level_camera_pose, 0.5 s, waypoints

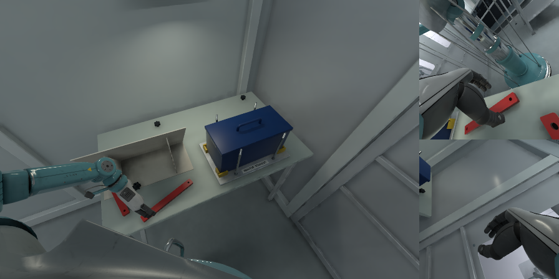R 547 408 172, 43 84 32, 29 -46 84, 30, tips 15 24 124, 21 69 125, 4 69 125. L -260 711 251, 11 99 11, -79 2 62, 69, tips 15 -6 124, 21 -88 125, 4 -92 125. Base. Head 18 50. Camera 1512, 0 77 64, 100 0 0
R637602293543584532529454584030t500500500i500500500m500500500 L435678313511599511421502562069t500500500i500500500m500500500 B500500500 E500500

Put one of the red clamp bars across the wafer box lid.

Rm500499500 L425676314503599517401501517042t500488500i500514500m500517500
